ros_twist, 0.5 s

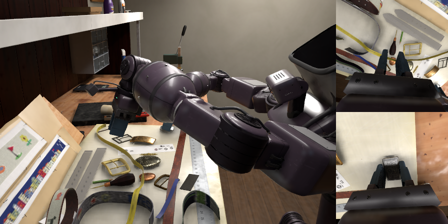R 703 -239 49, 33 -1 -94, -2 -100 0, 35. L 803 228 219, 34 12 -93, 35 -94 1, 23. Camera 598 988 532, 8 -94 -32, -100 -8 -1

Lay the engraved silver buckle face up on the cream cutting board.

right_twist: {linear: {x: 0.001, y: 0.000, z: -0.004}, angular: {x: 0.00, y: 0.02, z: 0.00}}
right_gripper: {position: 0.053}
left_twist: {linear: {x: 0.000, y: 0.001, z: 0.000}, angular: {x: 0.00, y: 0.00, z: 0.00}}
left_gripper: {position: 0.023}
